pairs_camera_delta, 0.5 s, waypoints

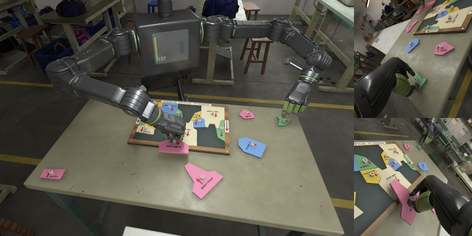R -8 74 706, 5 73 68, 98 -15 9, 1, tips 15 33 124, 16 56 126, 6 44 64, -10 41 58, -21 41 52. L 454 -24 820, 1 75 67, 66 -50 56, 15, tips 15 -26 125, 15 -68 126, 6 -44 74, -10 -40 66, -22 -39 59. Base. Camera 608, -3 -73 -69

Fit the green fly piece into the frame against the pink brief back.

R: position x=+127 y=-26 z=+31 rotation rx=+0.1 ry=+1.7 rz=+0.7 grip=-1 thumb thumb_x=+1 thumb_y=+7 thumb_z=-2 index index_x=+1 index_y=-8 index_z=-3 middle middle_x=+0 middle_y=+0 middle_z=+1 ring ring_x=+0 ring_y=+0 ring_z=+0 little little_x=+1 little_y=+0 little_z=+1 | L: position x=+0 y=+0 z=+0 grip=-1 thumb thumb_x=+0 thumb_y=+0 thumb_z=+0 index index_x=+0 index_y=+0 index_z=+0 middle middle_x=+0 middle_y=+0 middle_z=+0 little little_x=+0 little_y=+0 little_z=+0 | base forward=+0 left=+0 turn_left=+0.0
